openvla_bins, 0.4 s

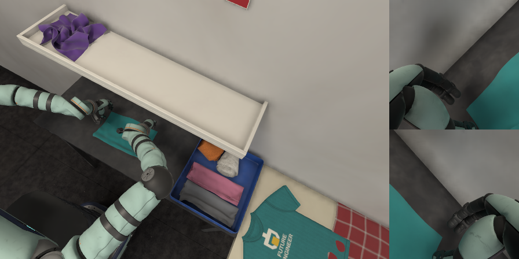R -218 7 993, -10 42 90, 43 -80 42, 36, tips 13 15 105, 18 64 106, 4 64 105. L -424 -83 1012, -10 42 90, -39 82 -42, 36, tips 12 -15 105, 18 -64 106, 3 -64 106. Base. Camera 1776, 12 -45 -89

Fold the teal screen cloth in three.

131 125 142 125 127 126 106 128 129 128 128 127 128 128 128 128 126 141 144 122 125 129 149 128 130 128 128 126 128 128 127 128 128 128 128
